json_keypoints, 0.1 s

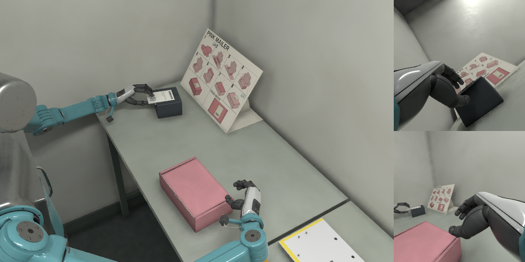R 637 -192 153, -5 85 -53, 89 28 37, 30, tips 15 24 125, 21 69 126, 4 70 125. L 646 471 77, 86 -22 -47, -45 12 -88, 30, tips 15 -24 124, 21 -70 126, 4 -69 125. Base. Camera 180 -758 1037, 37 65 -66, 87 -50 0
{"right": {"points": [642.7, -293.9, 215.7, 614.9, -199.1, 143.2, 659.3, -185.1, 161.8], "thumb": [15.5, 24.2, 124.5], "index": [21.2, 69.4, 125.7], "middle": [4.0, 69.6, 125.2]}, "left": {"points": [543.0, 497.3, 132.9, 634.6, 474.1, 54.7, 657.2, 468.1, 99.1], "thumb": [15.1, -24.0, 124.5], "index": [21.3, -69.5, 125.6], "middle": [4.0, -69.0, 125.1]}, "base": [0.0, 0.0, 0.000]}

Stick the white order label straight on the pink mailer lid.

{"right": {"points": [642.8, -294.0, 215.6, 614.8, -199.2, 143.1, 659.5, -185.1, 161.9], "thumb": [15.5, 24.9, 124.4], "index": [20.8, 69.2, 125.3], "middle": [4.1, 69.2, 125.3]}, "left": {"points": [543.0, 497.3, 133.0, 635.9, 473.8, 57.4, 655.8, 468.6, 96.4], "thumb": [15.1, -28.0, 124.5], "index": [21.3, -64.5, 125.6], "middle": [4.0, -65.4, 125.1]}}
